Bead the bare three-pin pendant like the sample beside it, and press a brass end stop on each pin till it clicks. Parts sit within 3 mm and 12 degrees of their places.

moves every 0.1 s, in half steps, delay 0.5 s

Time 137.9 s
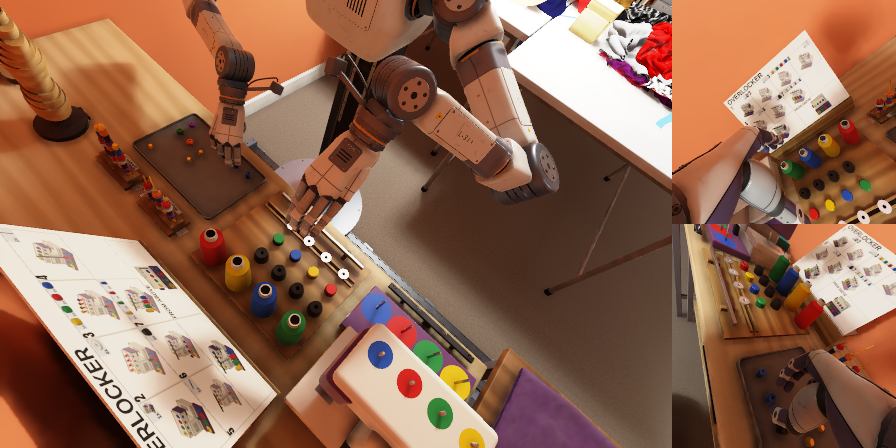C557 R480685406500600500497500400024t515527624i524567625m506566625r490540566l478539560e440637504 L525619334500600500566500575096t515512623i521394624m504394625r487393622l472396602e618605352

hold
R500500500m500501500
hold
Rl501500500
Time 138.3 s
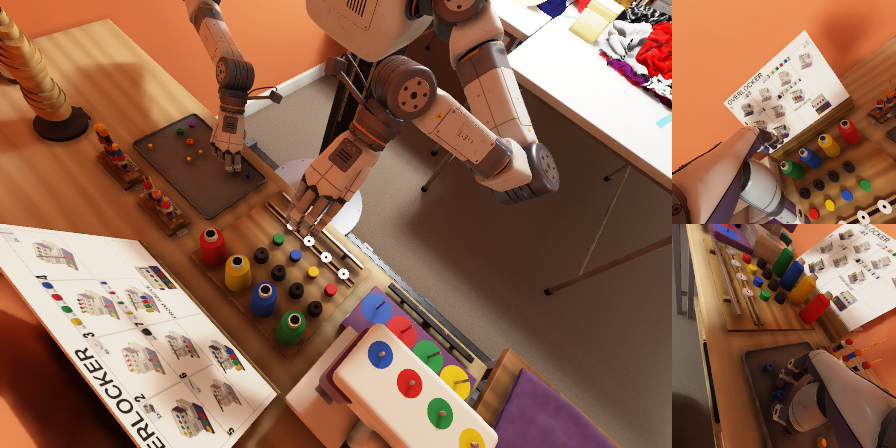C557 R479692406500600500497500400019t515531623i524566625m506564625r490540565l478539559e442639504 L525619334500600500566500575096t515512623i521394624m504394625r487393622l472396602e618605352

Rt500505500i500497500m500495500
hold
Rt500505500i500496500m500495500
Rt500505500i500496500m500495500
Rt500504500i500496500m500495500
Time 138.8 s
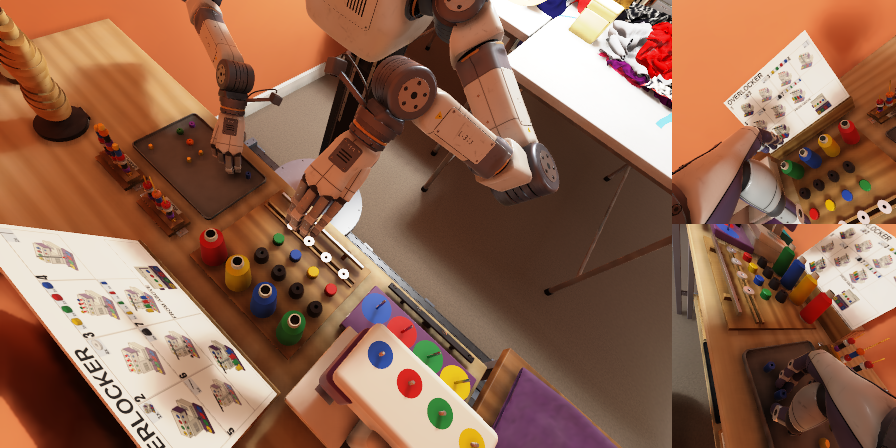C557 R480693406500600500497500400021t515529624i524564625m506565625r490540566l478539560e442639504 L525619334500600500566500575096t515512623i521394624m504394625r487393622l472396602e618605352

Rt500505500i500496500m500495500
Rt500501499i500501500m500499499
Rt500505498i499499499m500499499r500500499l500500499
Rt501508497i499497499m500498498r500500497l500500497
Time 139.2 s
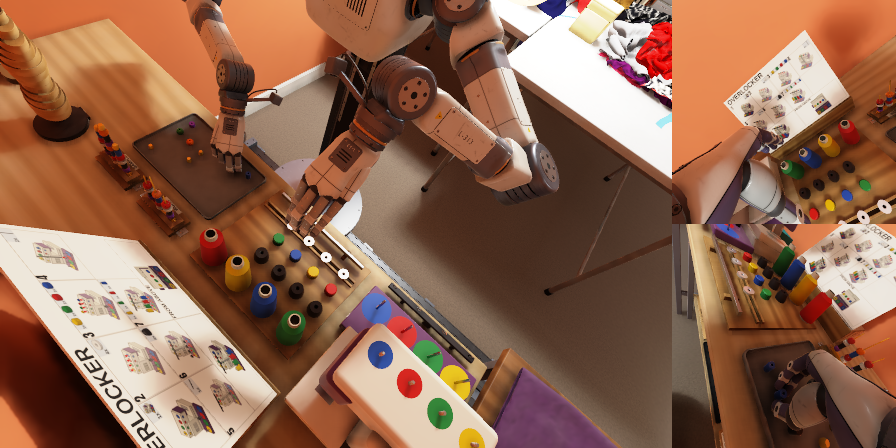C557 R480693406500600500497500400011t515534624i524561625m506559625r490540566l479539560e442639504 L525619334500600500566500575096t515512623i521394624m504394625r487393622l472396602e618605352

Rt500506498
Rt500504499i500497499m500498499r500500497l501500497
Rr500500497
R500494500r500501498l500501498
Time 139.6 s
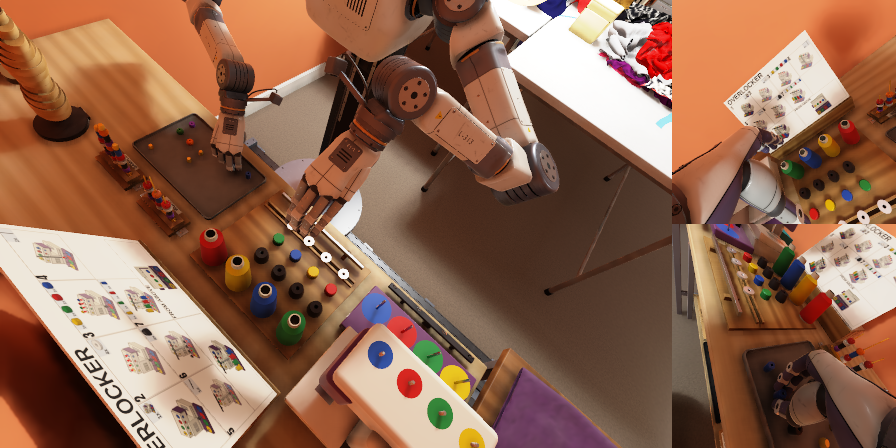C557 R480693406500600500497500400007t515535625i524559625m506556625r490540566l479539560e442639504 L525619334500600500566500575096t515512623i521394624m504394625r487393622l472396602e618605352

R500480500r500501498l500501498
R498456498t501505499
R497428495r500501499
R480414485r500501499
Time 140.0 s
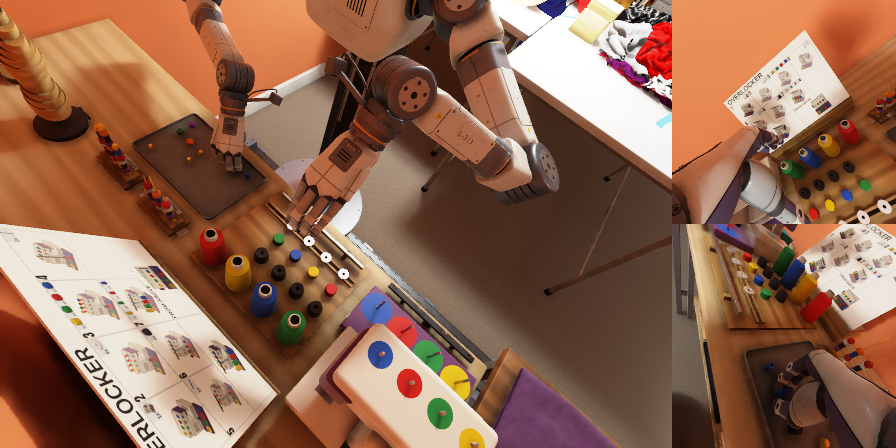C557 R480693406500600500497500400006t515536624i524559625m506556625r490540562l479540556e442639504 L525619334500600500566500575096t515512623i521394624m504394625r487393622l472396602e618605352

R456416466l500500499
R434426449t501506498
R424434439e462454454
R420440437i499497499r500500499
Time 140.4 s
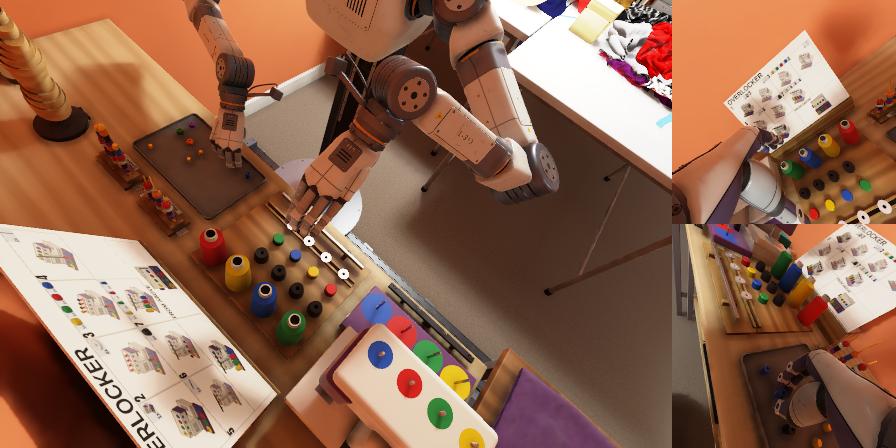C557 R480687406500600500497500400006t515536624i524559625m506556625r490541560l479541554e441638504 L525619334500600500566500575096t515512623i521394624m504394625r487393622l472396602e618605352

R418440436m500497499
R418440434
R420440435i499496499r500501499l500501499
R418448432
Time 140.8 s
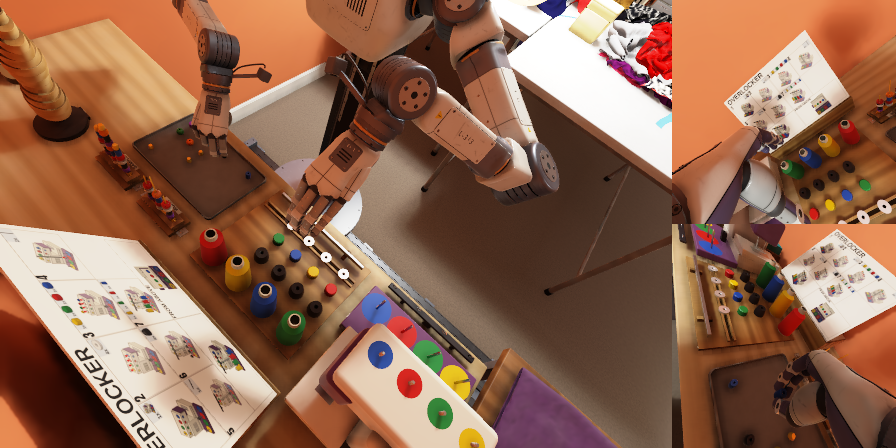C557 R470671398500600500497500400006t515537624i524559625m506556625r490542559l478541553e436632499 L525619334500600500566500575096t515512623i521394624m504394625r487393622l472396602e618605352

R417462426
R429492430
R447532444
R468554465
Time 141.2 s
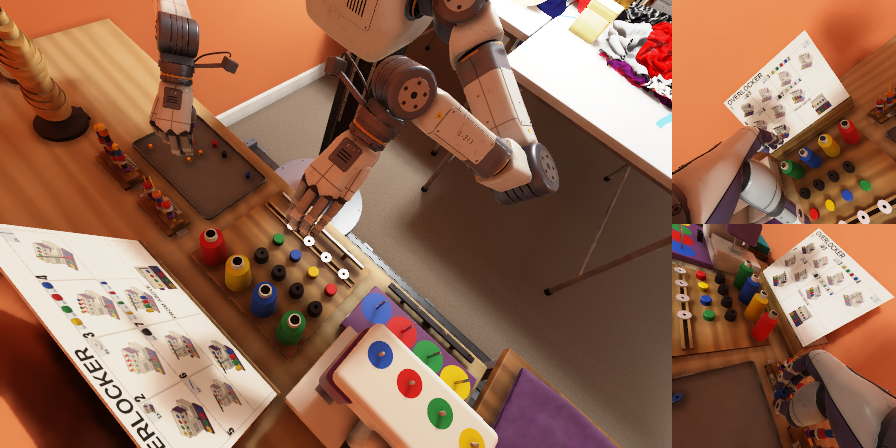C557 R456661388500600500497500400006t515537624i524559625m506556625r490542558l478541553e430624490 L525619334500600500566500575096t515512623i521394624m504394625r487393622l472396602e618605352

R486552484
R496534497
R500518502
hold
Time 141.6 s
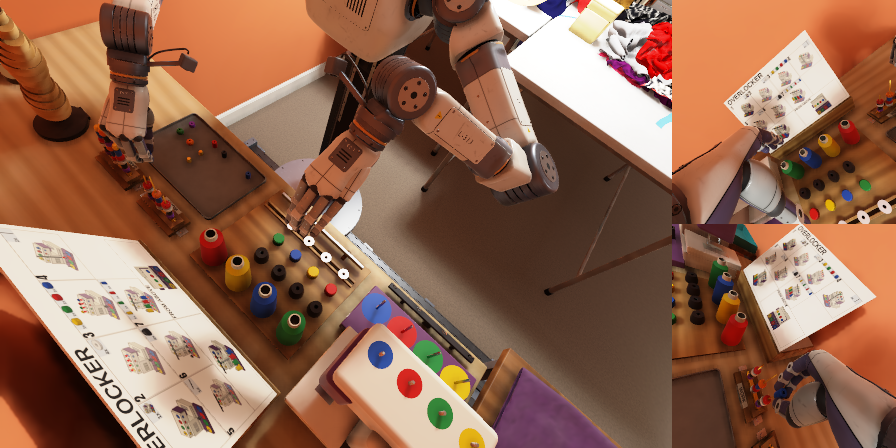C557 R439654372501600500497500400006t515537624i524559625m506556625r490542558l478541552e428618478 L525619334500600500566500575096t515512623i521394624m504394625r487393622l472396602e618605352

hold
hold
R500502500
R502504500
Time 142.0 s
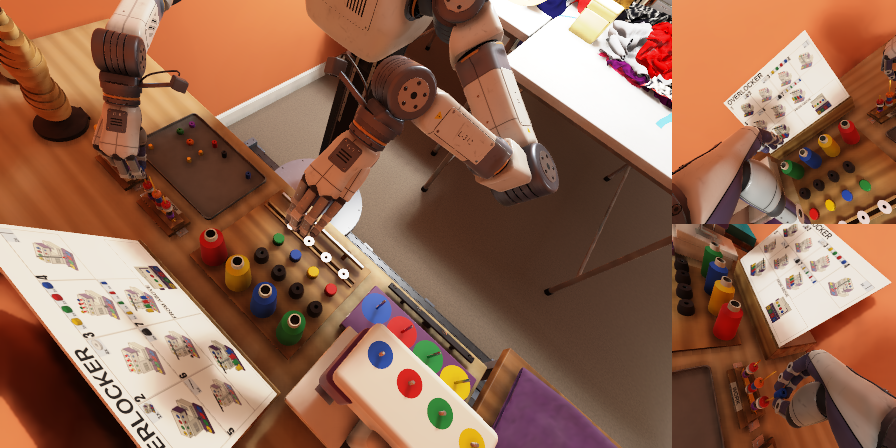C557 R436663369501600500497500400006t515537624i524559625m506556625r490542558l478541552e431620475 L525619334500600500566500575096t515512623i521394624m504394625r487393622l472396602e618605352

R502508500
R502508500
R500508500
R500506500
R500506500
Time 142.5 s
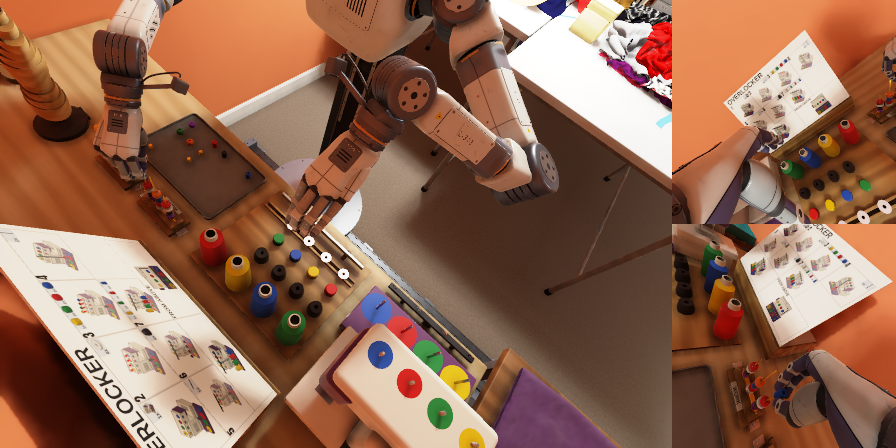C557 R436664369500600500497500400006t515537624i524559625m506556625r490542558l478541552e431620475 L525619334500600500566500575096t515512623i521394624m504394625r487393622l472396602e618605352

R500506500
R500506500
R500508500
R500510500
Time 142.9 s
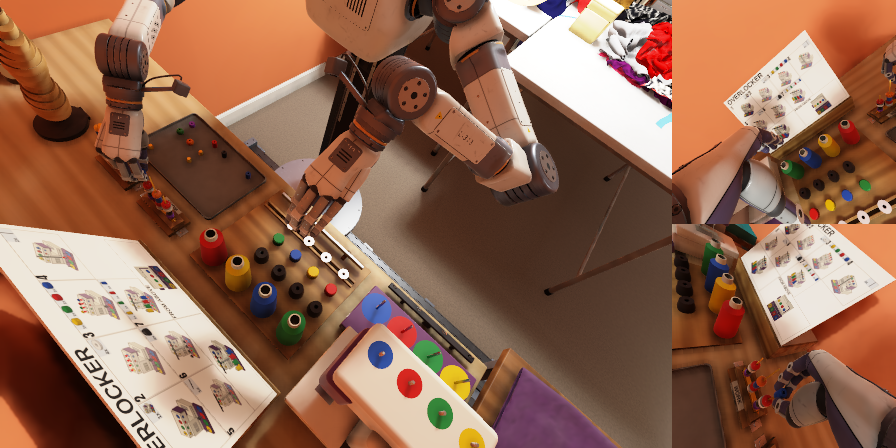C557 R436665369500600500497500400006t515537624i524559625m506556625r490542558l478541552e432621475 L525619334500600500566500575096t515512623i521394624m504394625r487393622l472396602e618605352

R500512500
R500512500
R500512500
R500514500
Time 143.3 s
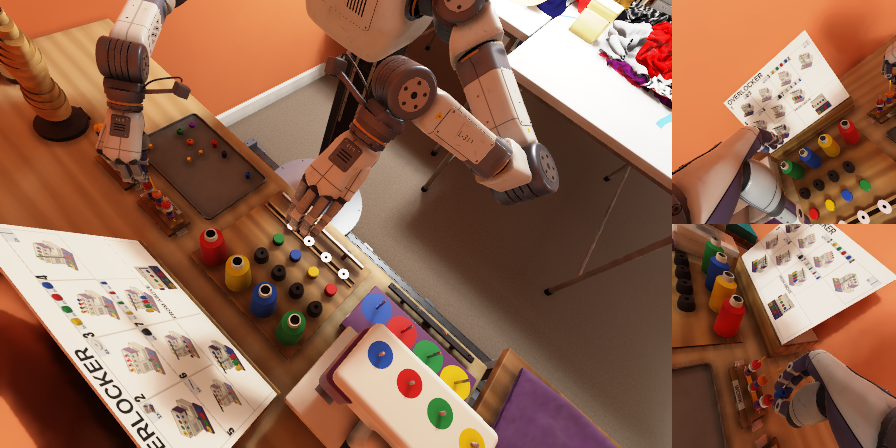C557 R436666369500600500497500400006t515537624i524559625m506556625r490542558l478541552e432622476 L525619334500600500566500575096t515512623i521394624m504394625r487393622l472396602e618605352

R500514500
R500510500
R500506500
R500502500
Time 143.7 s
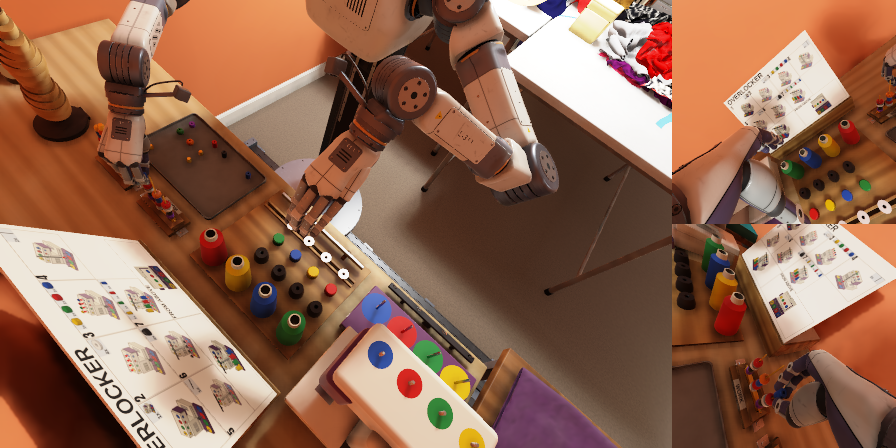C557 R436668369500600500497500400006t515537624i524559625m506556625r490542558l478541552e432622476 L525619334500600500566500575096t515512623i521394624m504394625r487393622l472396602e618605352

hold
hold
Rt500503499i500498499m500499499
Rt500501500i500499500m500499500
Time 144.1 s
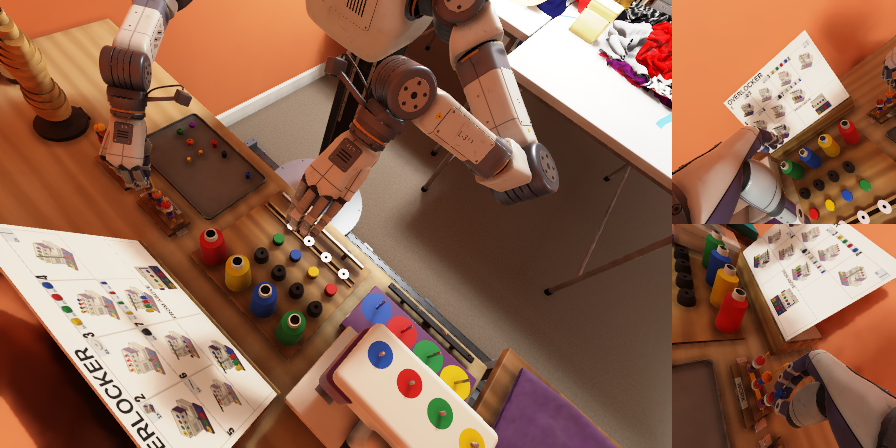C557 R436671369500600500497500400006t515537624i524559625m506556625r490542558l478541552e433623476 L525619334500600500566500575096t515512623i521394624m504394625r487393622l472396602e618605352

Rt500498500i500502500m500502500
Rt500496500i500504500m500504500
Rt500494500i500507500m500509500r500499501l500499501
Ri500505500r500500503l501498503
Ri500502500r500500504l500499502
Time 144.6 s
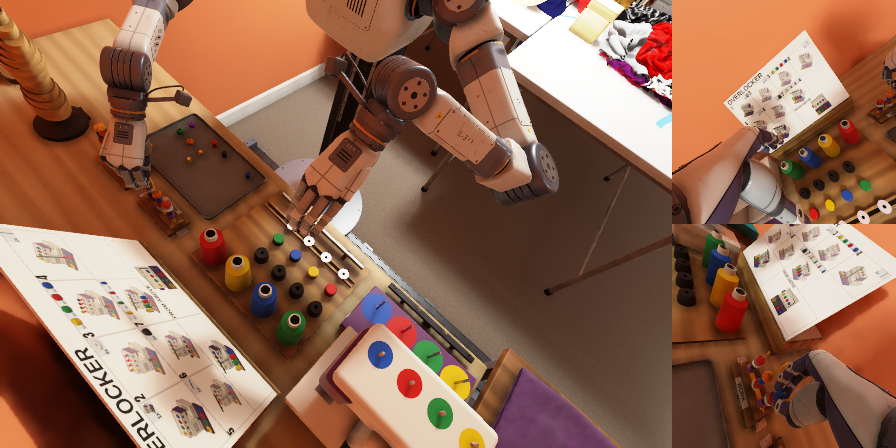C557 R436671369500600500497500400006t515536624i524559625m506556625r490542558l478541552e433623476 L525619334500600500566500575096t515512623i521394624m504394625r487393622l472396602e618605352

Rt500498500m500501500r500500504l501498503
R500496500l501498503
R500484500r500500502l501499503e492488501
R500464500r499500502
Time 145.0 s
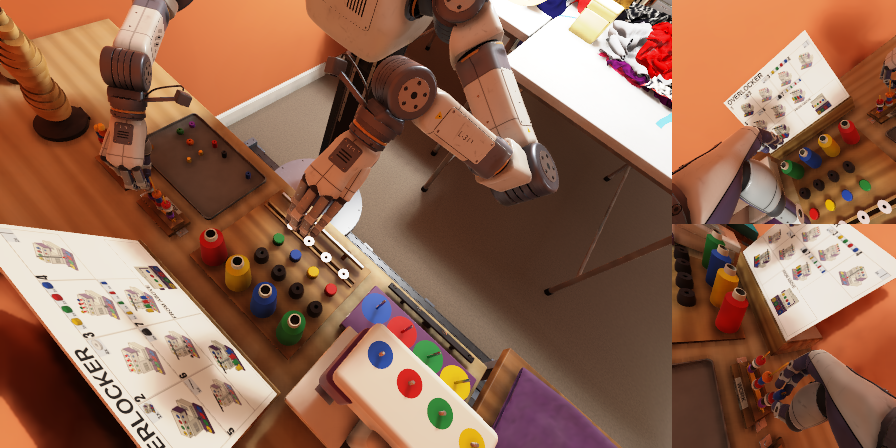C557 R436671369500600500497500400015t515532624i524563625m506561625r490542558l478541553e433623476 L525619334500600500566500575096t515512623i521394624m504394625r487393622l472396602e618605352

R500438500
R507422507r500499501l500500501
R521418525r500499501
R540438544l500501501
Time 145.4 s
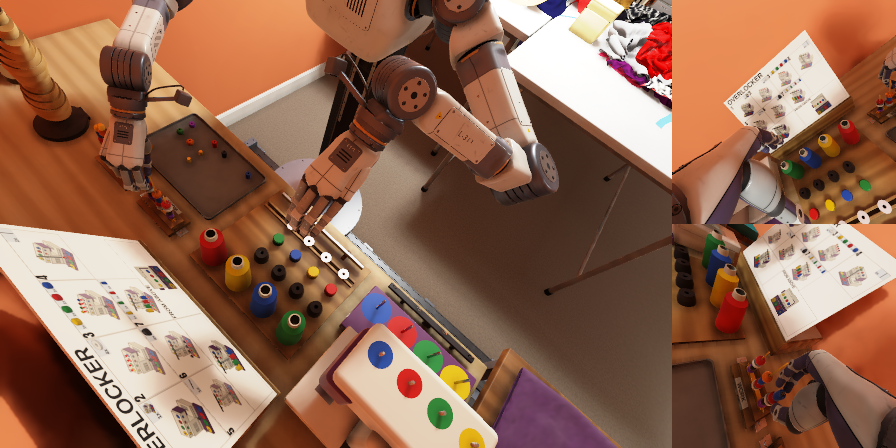C557 R436671369500600500497500400021t515529624i524565625m506565625r490542563l479538557e433623476 L525619334500600500566500575096t515512623i521394624m504394625r487393622l472396602e618605352

R565474557r500499501
R580510561
R591536555
R594544547
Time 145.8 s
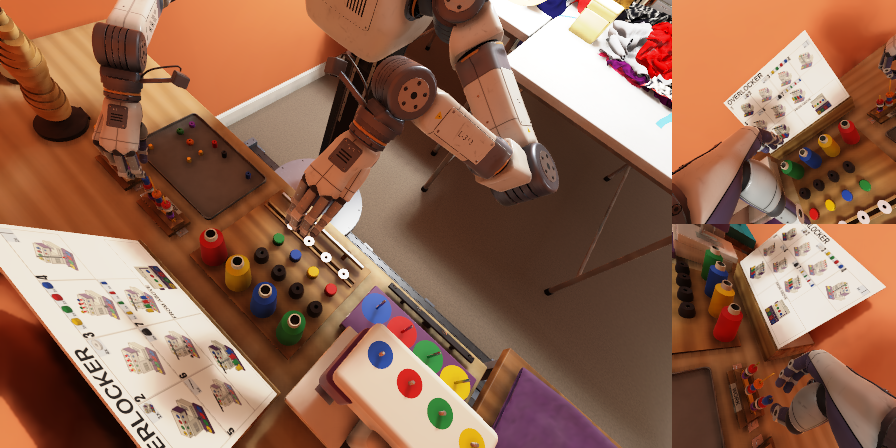C557 R437658370500600500497500400022t515529624i524565625m506565625r490541565l479538559e430619476 L525620334500600500566500575096t515512623i521394624m504394625r487393622l472396602e618605352

R595548543
R595546543e522536515
R595546543e527536512
R593546541
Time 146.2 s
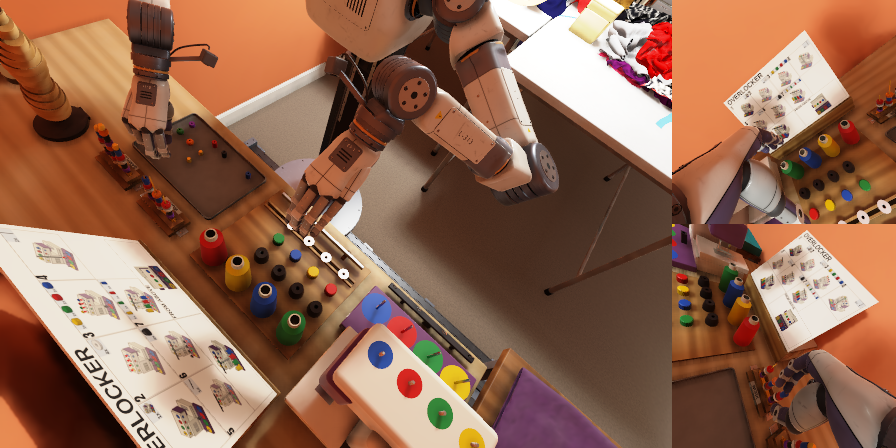C557 R448653380500600500497500400022t515529624i524565625m506565625r490540566l479539559e428619483 L525619334500600500566500575096t515512623i521394624m504394625r487393622l472396602e618605352

R593552541
R580558535
R555572526
R530574514
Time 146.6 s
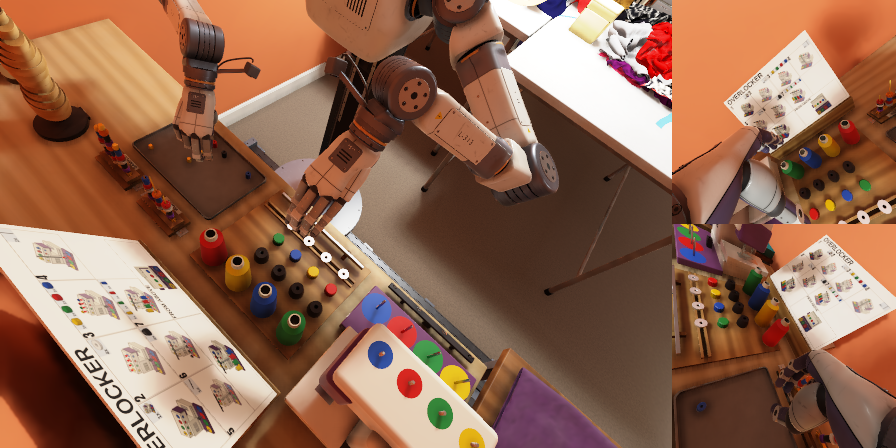C557 R469663390500600500497500400022t515529624i524565625m506565625r490540566l479539559e432627488 L525619334500600500566500575096t515512623i521394624m504394625r487393622l472396602e618605352

R511560506
R502536500
hold
R500506500
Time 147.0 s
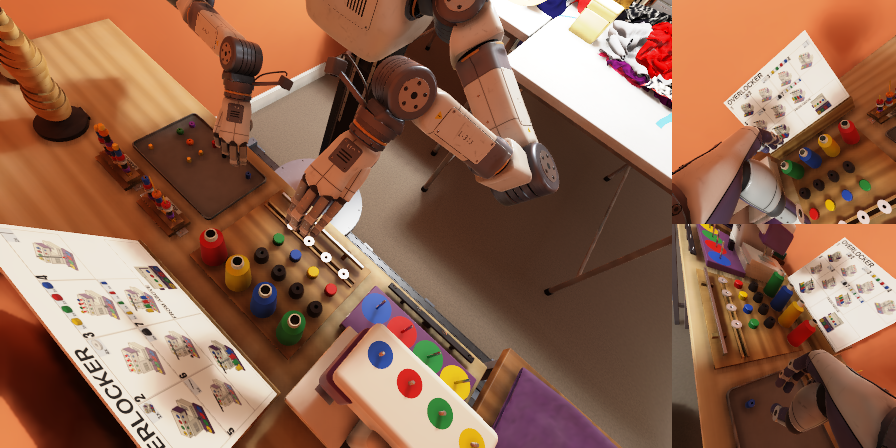C557 R486674397500600500497500400022t515529624i524565625m506565625r490540566l479539559e439636490 L525619334500600500566500575096t515512623i521394624m504394625r487393622l472396602e618605352

hold
hold
R500516500
R500530500
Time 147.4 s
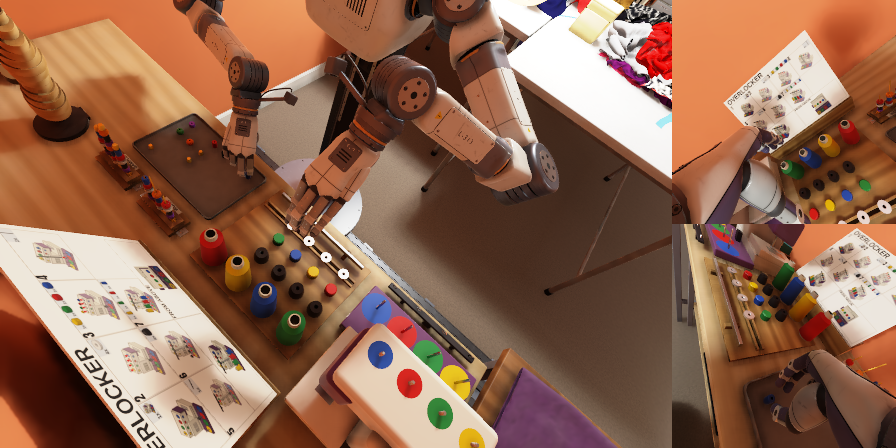C557 R488684398500600500497500400022t515529624i524565625m506565625r490540566l479539559e444640493 L525619334500600500566500575096t515512623i521394624m504394625r487393622l472396602e618605352

R502538500
R500530500e504502503
R500524500
R498516500
hold
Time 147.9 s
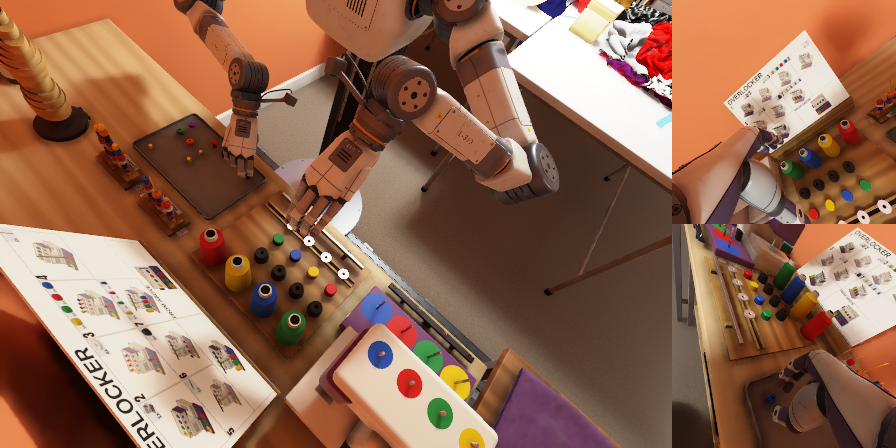C557 R488685398500600500497500400022t515529624i524565625m506565625r490540566l479539559e444641493 L525619334500600500566500575096t515512623i521394624m504394625r487393622l472396602e618605352

hold
hold
Rt500505500i500496500m500495500
hold
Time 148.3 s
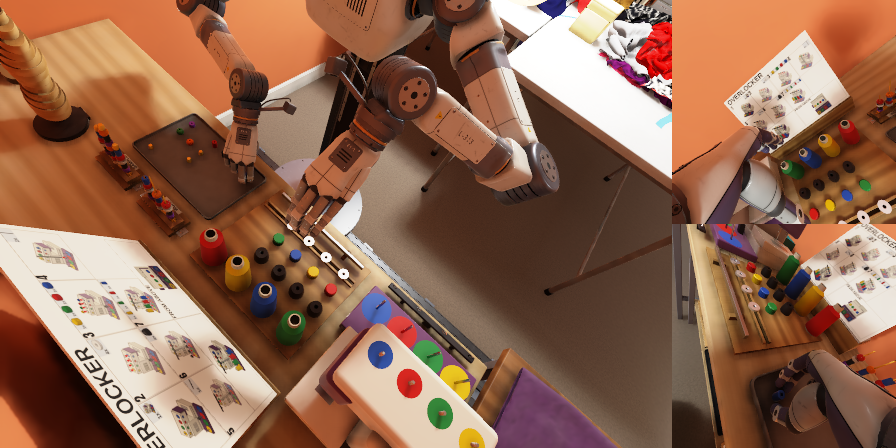C557 R488692398500600500497500400022t515529624i524565625m506565625r490540566l479539559e445641494 L525619334500600500566500575096t515512623i521394624m504394625r487393622l472396602e618604352

Rt500505500i500496500m500495500
Rt500504500i500496500m500495500
Rt500504500i500496500m500495500
Rt500504500i500496500m500495500
Rt500499500i499500500m500495500
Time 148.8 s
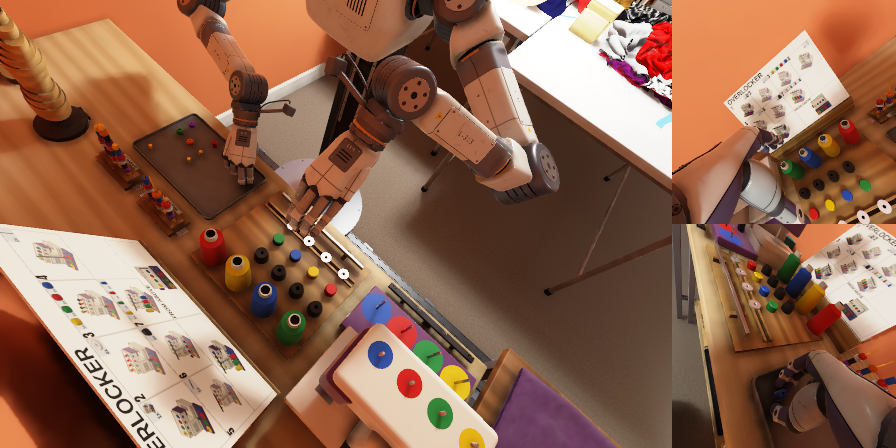C557 R488693398500600500497500400020t515530624i524564625m506564625r490540566l479539559e446642494 L525619334500600500566500575096t515512623i521394624m504394625r487393622l472396602e618604352

Rt500504498i499499499m500499499
Rt501508497i499498499m500499498r500500497l500500498
Rt501507498m500500499
Rt500505499m500498499r500500497l501500497
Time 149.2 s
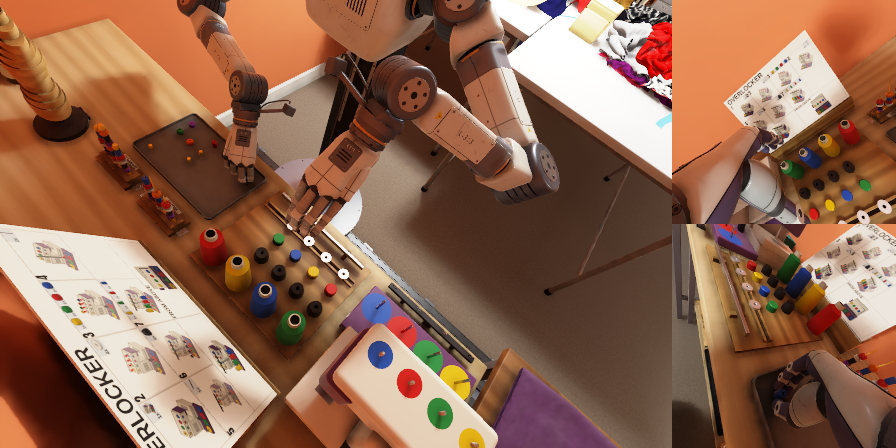C557 R488693398500600500497500400008t515535625i524559625m506557625r490540566l479539559e446642494 L525619334500600500566500575096t515512623i521394624m504394625r487393622l472396602e618604352

Ri500496499r500500497
R500498500t500504499l501501498
R500488500
R500470500i499497499r500501499l500501499
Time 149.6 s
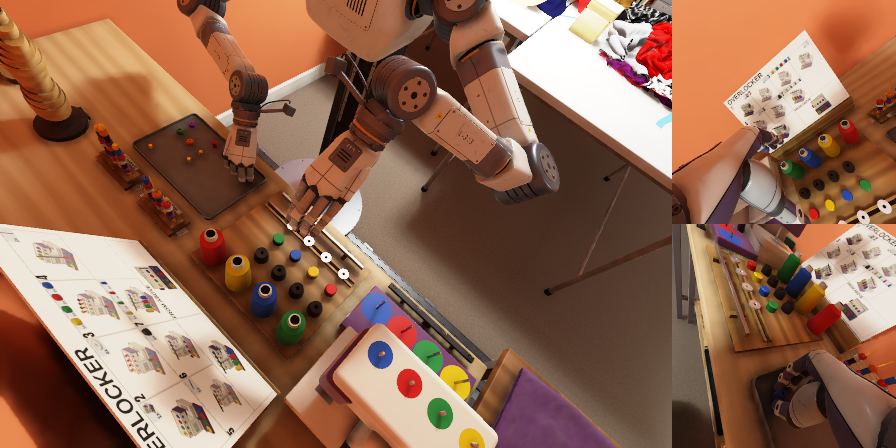C557 R488693398500600500497500400007t515535624i523559625m506555626r490540566l479539559e446642494 L525619334500600500566500575096t515512623i521394624m504394625r487393622l472396602e618604352

R498442498
R491420491
R472414470t501505499r500501499l500500499
R452420451
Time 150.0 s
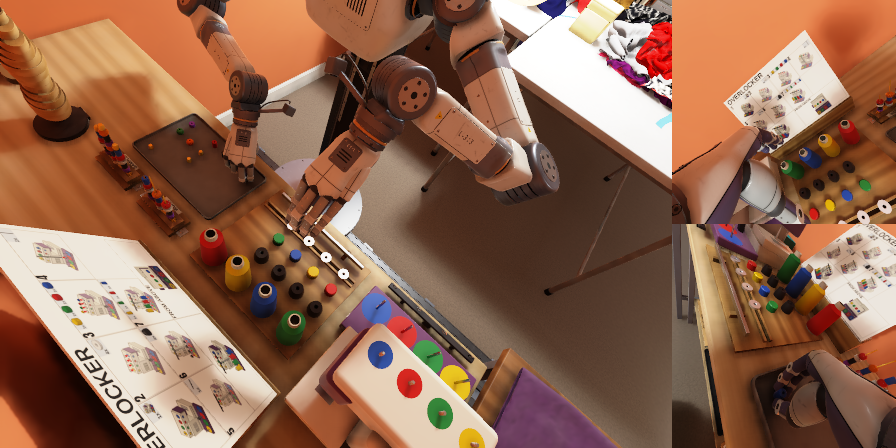C557 R488693398500600500497500400006t515536624i524559625m507556625r490540562l479539556e446642494 L525619334500600500566500575096t515512623i521394624m504394625r487393622l472396602e618604352

R436430435e467456447
R431436428t501506498r500500499e467452447
R427440427
R427440427
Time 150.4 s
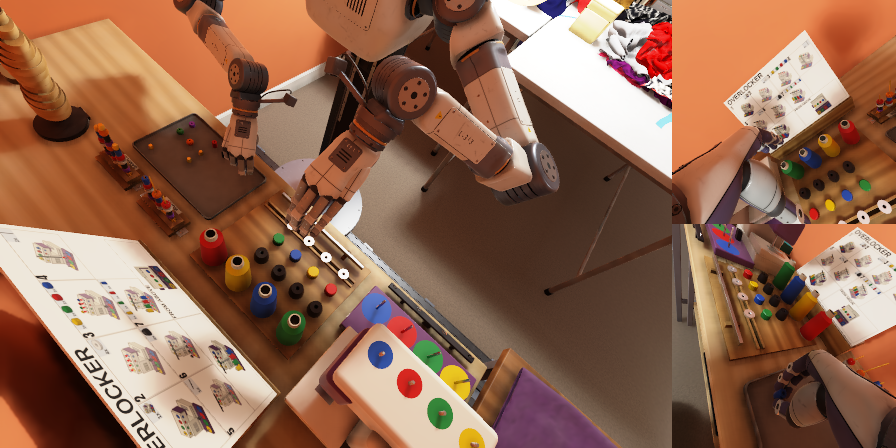C557 R488685398500600500497500400006t515536624i524559625m507556625r490541560l479541555e443640492 L525619334500600500566500575096t515512623i521394624m504394625r487393622l472396602e618604352

R427440425m499497499l500500499
R427442425i499496499r500501499
R426456421
R426474421m500498499
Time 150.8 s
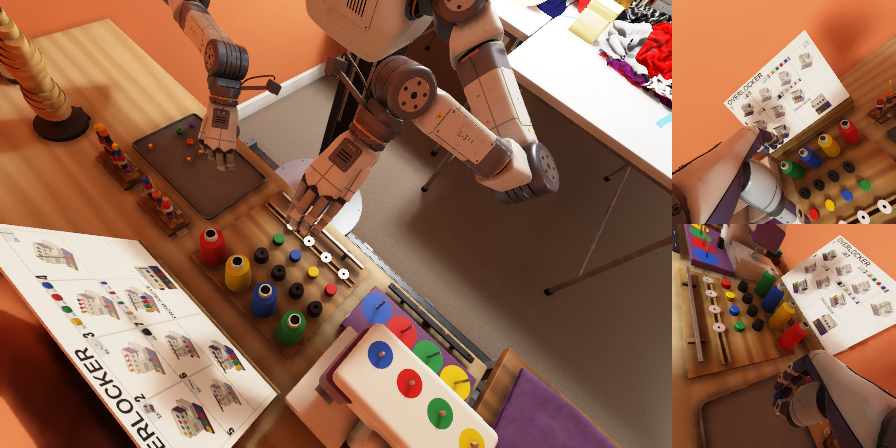C557 R478670388500600500497500400006t515536624i524559625m507556625r490542560l478541554e437632483 L525620334500600500566500575096t515512623i521394624m504394625r487393622l472396602e618605352

R440514435t501506498r500500499
R458546454
R479558477
R493544493
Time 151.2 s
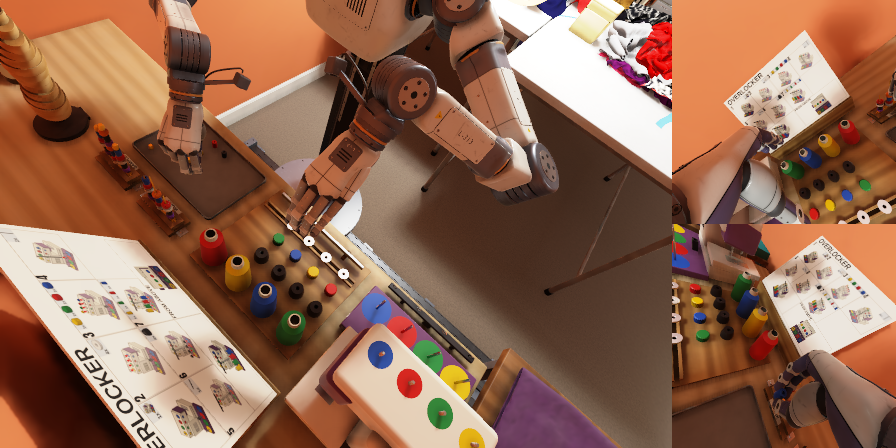C557 R462657372501600500497500400006t515536624i524559625m506555625r490542559l478541553e434623473 L525619334500600500566500575096t515512623i521394624m504394625r487393622l472396602e618605352

R498524500
hold
hold
hold
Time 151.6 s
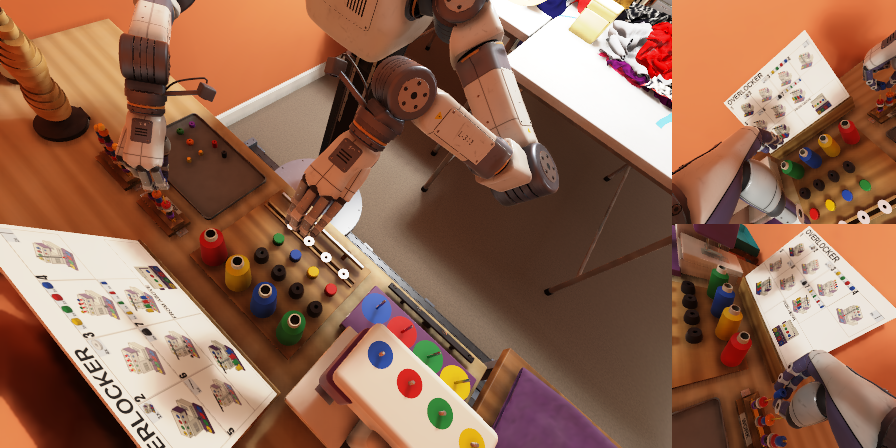C557 R450657359501600500497500400005t515537624i523559626m506555625r490542558l478541553e436619464 L525620334500600500566500575096t515512623i521394624m504394625r487393622l472396602e618605352

R500502502
R499506504
R500508502
R500508502
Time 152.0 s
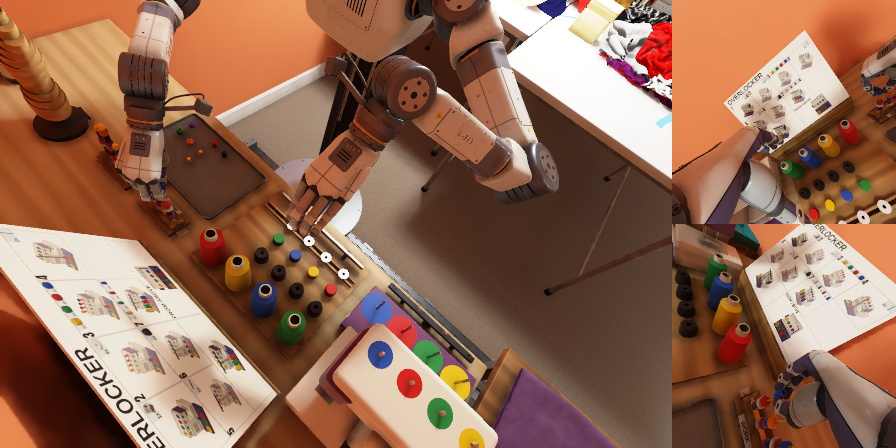C557 R449663358500600500497500400005t515537624i523559626m506555625r490542558l478541553e437621463 L525619334500600500566500575096t515512623i521394624m504394625r487393622l472396602e618605352

R500508500
R500508500
R500506500
R500506500
R500508500
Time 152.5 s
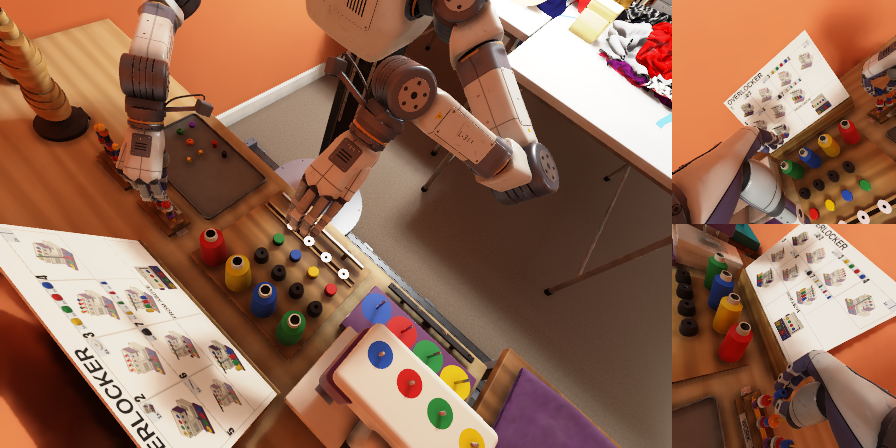C557 R449664358500600500497500400005t515537624i523559626m506555625r490542558l478541553e437622464 L525619334500600500566500575096t515512623i521394624m504394625r487393622l472396602e618605352

R500510500
R500510500t500505499i500495498l501501499
R500510500
R500512500
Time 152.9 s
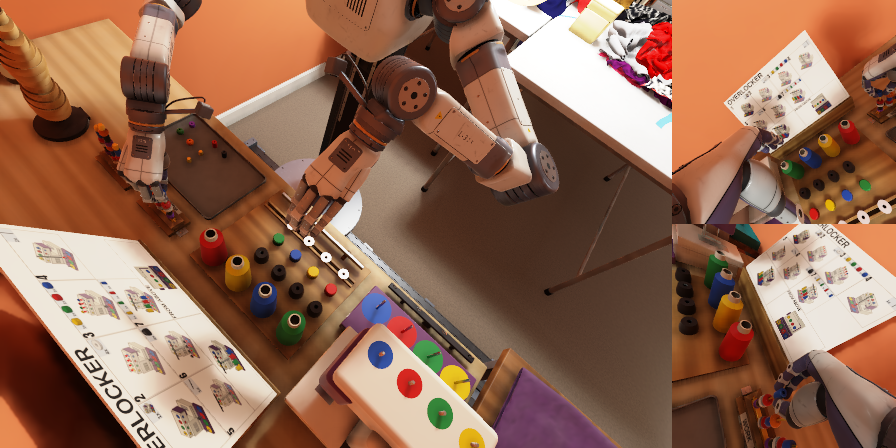C557 R449666358500600500497500400005t515537624i523559626m506555625r490542558l478541553e438622464 L525619334500600500566500575096t515512623i521394624m504394625r487393622l472396602e618605352

R500514500
R500512500
R500512500
R500510500
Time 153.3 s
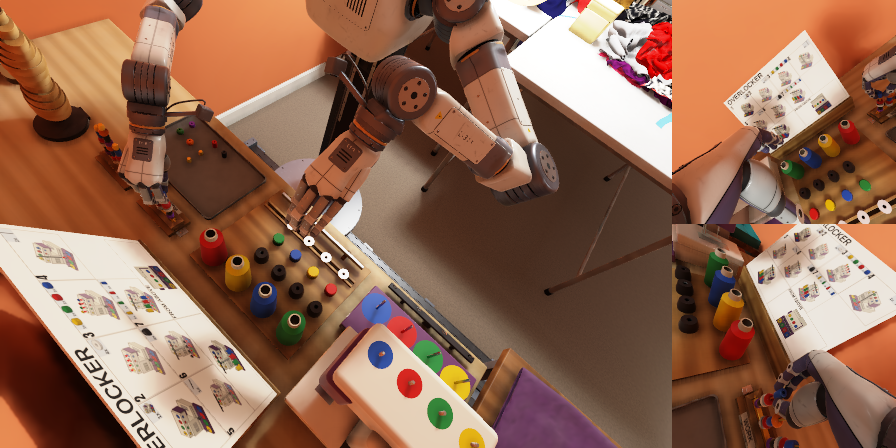C557 R449667358500600500497500400005t515536624i524559625m506555625r490542558l478541552e438623464 L525619334500600500566500575096t515512623i521394624m504394625r487393622l472396602e618605352

hold
hold
hold
Rt501503499i499498500m500499500
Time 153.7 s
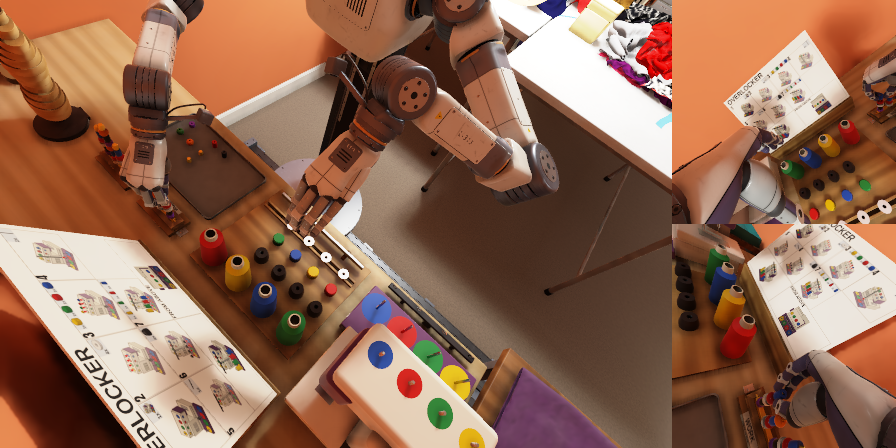C557 R449670358500600500497500400005t514536624i524558625m506555625r490542557l479541552e439624464 L525619334500600500566500575096t515512623i521394624m504394625r487393622l472396602e618605352

Rt501500500i500500501m500499500
Rt500498500i500502500m500502500
Rt500496500i500504499m500504500
Rt500492500i500509499m500511500r500500502l500499502
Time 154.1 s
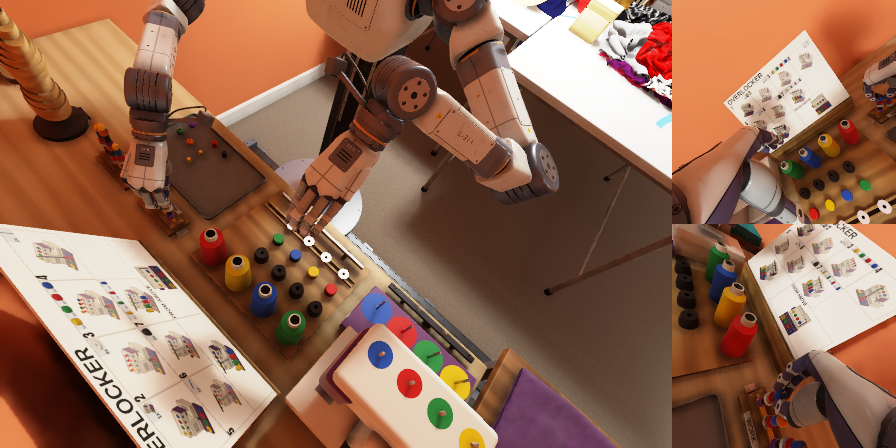C557 R449671358500600500497500400005t514536624i524558625m506555625r490542557l479541552e439624464 L525619334500600500566500575096t515512623i521394624m504394625r487393622l472396602e618605352

Rr500500503l501498503
Ri500504501r500499504l500498505
Rr499500504l500499504
R500492500r499500502l500500503
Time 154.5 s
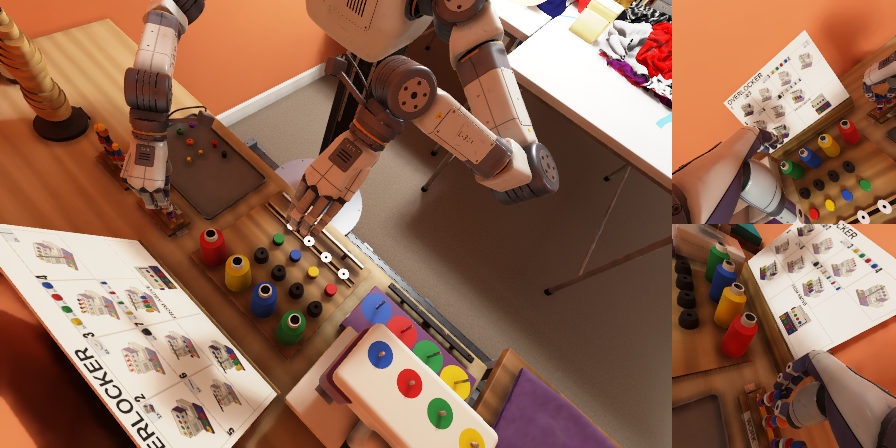C557 R449671358500600500497500400009t514534624i524559625m506556625r490542557l479541552e439624464 L525619334500600500566500575096t515512623i521394624m504394625r487393622l472396602e618605352

R500480500r500500502l500500502
R500454500r500500502l500500502e484478498
R500424500
R512414514r500499501
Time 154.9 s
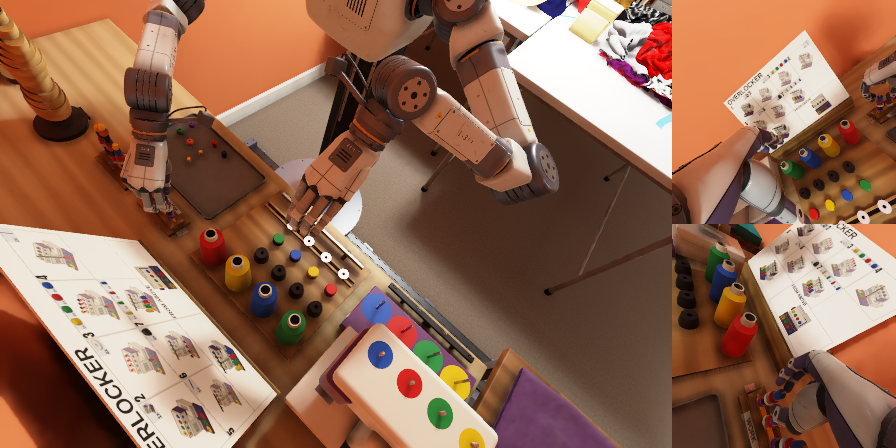C557 R449671358500600500497500400025t514527624i524567625m506566625r490541561l479539556e439624464 L525619334500600500566500575096t515512623i521394624m504394625r487393622l472396602e618605352

R533424539r500499501
R541456570
R529492597r500499501
R507520612
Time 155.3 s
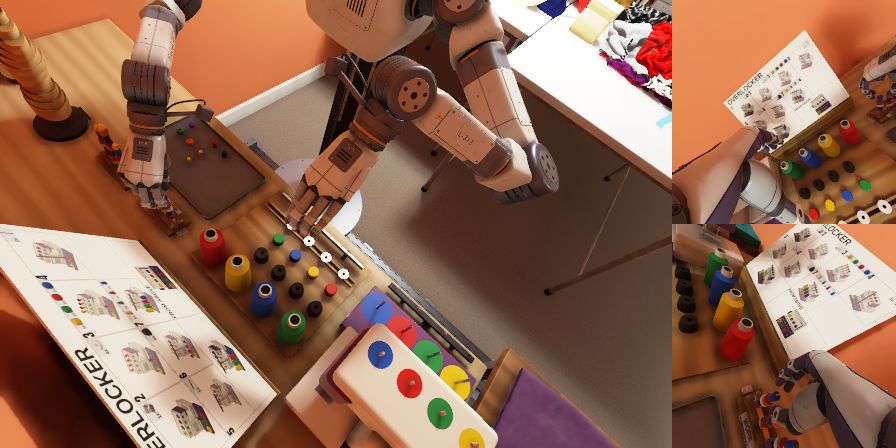C557 R449665358500600500497500400025t514527624i524567626m506567625r490542564l478539559e438623464 L525620334500600500566500575096t515512623i521394624m504394625r487393622l472396602e618605352

R490534616
R480538616
R478538616
R478536614e485484623
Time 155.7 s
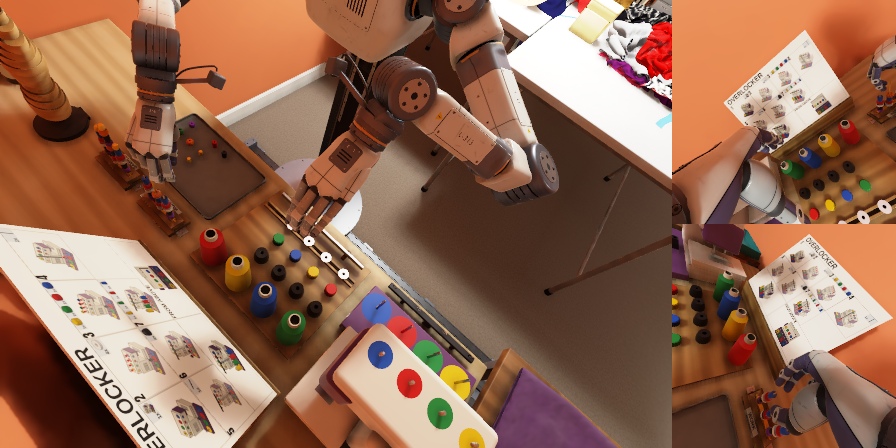C557 R455652367500600499497499400025t514527624i524567626m506567625r490541565l478539559e433619468 L525620334500600500566500575096t515512623i521394624m504394625r487393622l472396602e618605352

R478536614
R478538614
R478538614
R478536614
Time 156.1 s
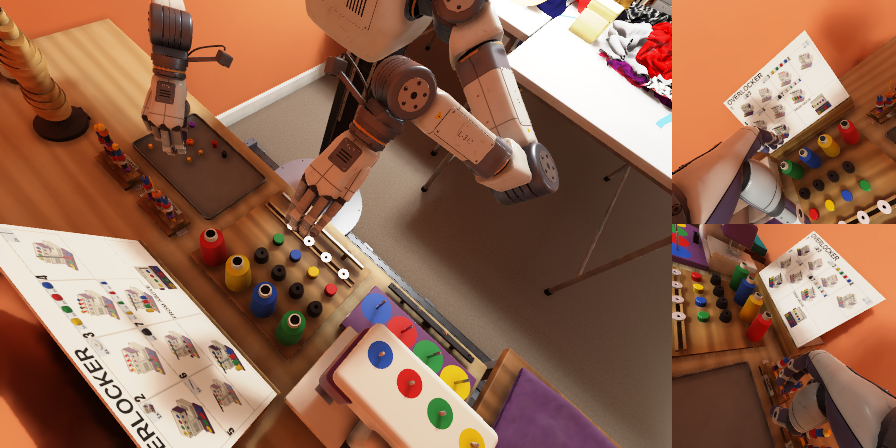C557 R453659390500600499497499400025t514527624i524567626m506567625r490540566l478539559e429622489 L525619334500600500566500575096t515512623i521394624m504394625r487393622l472396602e618605352

R476538614
R480550598
R487570569
R493574537
